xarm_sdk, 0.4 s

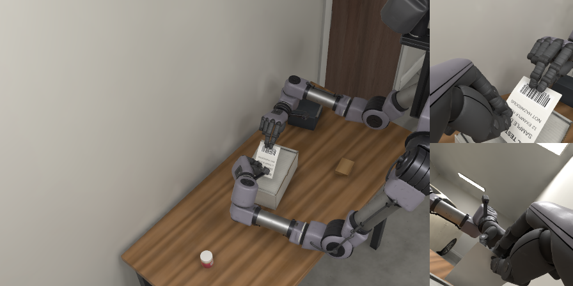R 545 46 189, -4 84 -54, -3 54 84, 0, tips 15 39 123, 21 50 125, 5 50 125, -12 43 56, -28 40 51. L 546 134 171, -21 -69 -70, -90 42 -14, 0, tips 14 -40 123, 21 -50 125, 5 -49 124, -12 -42 61, -27 -39 55. Base. Camera -19 1218 1702, 37 -55 -75, -87 -48 -8
right.set_servo_cartesian([545.0, 46.1, 189.3, 122.8, 0.3, -177.2])
right.set_gripper_position(0)
right.move_thumb(15.1, 39.4, 123.1)
right.move_index(20.7, 50.4, 125.3)
right.move_middle(5.0, 49.8, 125.3)
right.move_ring(-11.8, 42.8, 55.8)
right.move_little(-27.7, 40.0, 50.6)
left.set_servo_cartesian([546.2, 134.5, 171.5, -168.6, -44.8, -123.0])
left.set_gripper_position(0)
left.move_thumb(13.8, -40.2, 123.0)
left.move_index(20.6, -49.7, 125.3)
left.move_middle(5.0, -49.0, 124.2)
left.move_ring(-11.5, -41.5, 60.7)
left.move_little(-27.4, -38.8, 54.8)
base.move(0.0, 0.0, 0.0)

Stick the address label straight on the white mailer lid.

right.set_servo_cartesian([544.8, 44.6, 188.0, 123.0, 0.1, -177.3])
right.move_thumb(16.1, 49.8, 119.7)
right.move_index(19.7, 42.9, 122.3)
right.move_middle(5.0, 44.9, 123.0)
right.move_ring(-11.6, 42.4, 56.2)
right.move_little(-27.4, 39.6, 50.8)
left.set_servo_cartesian([545.9, 133.9, 171.5, -168.6, -44.8, -123.1])
left.move_thumb(13.9, -43.0, 122.8)
left.move_index(20.6, -52.0, 125.4)
left.move_middle(5.0, -48.7, 124.1)
left.move_ring(-11.6, -41.5, 60.8)
left.move_little(-27.6, -38.7, 54.3)
base.move(0.0, 0.2, 0.0)
